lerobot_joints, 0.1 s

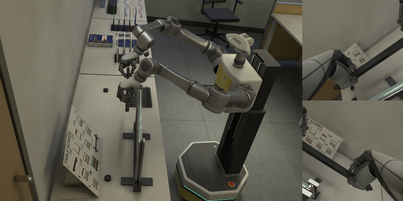R joints 114 37 -85 61 -89 77 -124, 724 8 378, -6 6 -100, 99 -9 -7, 13, tips 16 36 133, 26 65 135, 7 65 135, -11 47 60. L joints 107 63 -85 91 89 -70 47, 747 236 376, -6 2 -100, -99 10 6, 13, tips 16 -36 133, 25 -65 135, 7 -65 135, -11 -47 60. Torso joints 606. Base. Camera 894 1442 1317, -17 -77 -61, -98 15 9
{"right_j1.pos": 114.2, "right_j2.pos": 36.8, "right_j3.pos": -84.8, "right_j4.pos": 61.1, "right_j5.pos": -88.8, "right_j6.pos": 77.5, "right_j7.pos": -123.9, "right_grip.pos": 12, "right_thumb_x.pos": 16.2, "right_thumb_y.pos": 35.7, "right_thumb_z.pos": 133.4, "right_index_x.pos": 25.8, "right_index_y.pos": 64.6, "right_index_z.pos": 134.9, "right_middle_x.pos": 7.0, "right_middle_y.pos": 64.6, "right_middle_z.pos": 134.8, "right_ring_x.pos": -10.7, "right_ring_y.pos": 47.0, "right_ring_z.pos": 60.2, "left_j1.pos": 107.2, "left_j2.pos": 63.0, "left_j3.pos": -85.4, "left_j4.pos": 90.7, "left_j5.pos": 89.5, "left_j6.pos": -70.4, "left_j7.pos": 46.8, "left_grip.pos": 12, "left_thumb_x.pos": 16.2, "left_thumb_y.pos": -36.0, "left_thumb_z.pos": 133.5, "left_index_x.pos": 25.4, "left_index_y.pos": -64.8, "left_index_z.pos": 135.1, "left_middle_x.pos": 6.9, "left_middle_y.pos": -65.1, "left_middle_z.pos": 134.8, "left_ring_x.pos": -11.1, "left_ring_y.pos": -47.1, "left_ring_z.pos": 60.1, "t1.pos": 605.8, "forward.pos": 0.0, "left.pos": 0.0, "turn_left.pos": 0.0}

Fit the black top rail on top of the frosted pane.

{"right_j1.pos": 117.0, "right_j2.pos": 30.4, "right_j3.pos": -84.2, "right_j4.pos": 55.9, "right_j5.pos": -88.4, "right_j6.pos": 79.5, "right_j7.pos": -122.1, "right_grip.pos": 0, "right_thumb_x.pos": 17.2, "right_thumb_y.pos": 54.7, "right_thumb_z.pos": 126.4, "right_index_x.pos": 23.9, "right_index_y.pos": 55.4, "right_index_z.pos": 131.5, "right_middle_x.pos": 6.6, "right_middle_y.pos": 55.7, "right_middle_z.pos": 130.8, "right_ring_x.pos": -10.7, "right_ring_y.pos": 46.3, "right_ring_z.pos": 60.5, "left_j1.pos": 106.7, "left_j2.pos": 68.1, "left_j3.pos": -83.6, "left_j4.pos": 90.1, "left_j5.pos": 91.6, "left_j6.pos": -71.9, "left_j7.pos": 40.9, "left_grip.pos": 0, "left_thumb_x.pos": 17.7, "left_thumb_y.pos": -55.2, "left_thumb_z.pos": 127.1, "left_index_x.pos": 24.2, "left_index_y.pos": -55.2, "left_index_z.pos": 132.1, "left_middle_x.pos": 6.2, "left_middle_y.pos": -56.4, "left_middle_z.pos": 130.8, "left_ring_x.pos": -11.1, "left_ring_y.pos": -46.4, "left_ring_z.pos": 60.2, "t1.pos": 605.8, "forward.pos": -0.1, "left.pos": 0.0, "turn_left.pos": 0.0}
